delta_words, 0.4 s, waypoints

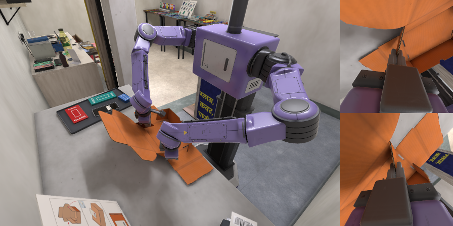R -116 603 660, 3 93 36, 4 -36 93, 6. L 12 596 456, 5 94 34, 2 -34 94, 6. Base. Camera 1465, 0 63 78, 100 0 0

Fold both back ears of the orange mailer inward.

R left 20 down 8 near 29 tipaway 9 cw 16 tipleft 6 close 5 L left 17 up 3 tipnear 4 ccw 8 tipright 3 close 6 B500500500
